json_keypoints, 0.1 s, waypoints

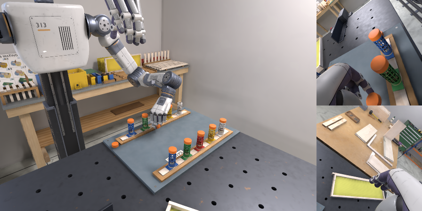R 634 30 1337, 0 0 -100, 100 0 0, 96, tips 15 -12 123, 21 106 124, 4 106 125, -13 107 122, -28 104 102. L 457 281 913, 1 0 -100, -31 95 0, 11, tips 14 -27 124, 17 -63 125, 7 -44 71, -10 -40 63, -21 -39 57. Base. Camera 1039 -214 1378, -69 59 -43, 65 76 1
{"right": {"points": [634.0, 30.2, 1456.6, 575.9, 30.2, 1336.7, 691.9, 30.2, 1336.6], "thumb": [15.0, -12.0, 123.1], "index": [21.1, 105.6, 124.2], "middle": [4.0, 106.3, 125.3], "ring": [-12.5, 106.7, 121.6], "little": [-28.1, 104.4, 102.2]}, "left": {"points": [455.8, 280.9, 1033.2, 451.8, 295.9, 913.2, 461.3, 266.3, 913.2], "thumb": [13.5, -27.2, 123.6], "index": [17.3, -62.9, 125.2], "middle": [6.5, -43.6, 71.2], "ring": [-9.8, -40.4, 62.7], "little": [-21.2, -39.4, 56.6]}, "base": [0.0, 0.0, 0.000]}

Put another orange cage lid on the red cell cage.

{"right": {"points": [633.5, 30.1, 1457.1, 575.4, 30.0, 1337.1, 691.4, 30.1, 1337.0], "thumb": [14.9, -12.0, 123.1]}, "left": {"points": [453.0, 283.2, 1057.8, 449.5, 292.6, 937.8, 457.9, 274.4, 937.8], "thumb": [19.9, -67.3, 104.2], "index": [23.1, -24.6, 102.8], "middle": [6.6, -43.6, 69.1], "ring": [-9.8, -40.5, 60.6], "little": [-21.0, -39.4, 56.2]}, "base": [0.0, -0.7, -0.001]}
